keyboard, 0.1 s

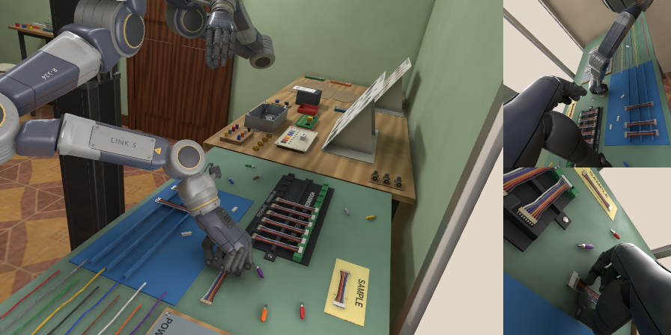R 9 492 527, -6 98 -19, 94 -1 -33, 3, tips 18 33 107, 19 58 108, 6 45 63, -10 43 56, -22 42 51. L -82 171 934, 1 97 -26, -6 26 96, 96, tips 15 12 123, 21 -106 124, 4 -106 125, -13 -107 122, -28 -104 102. Base. Camera 490, 5 44 90, 99 -12 0

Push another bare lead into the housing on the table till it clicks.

R> w1 x3
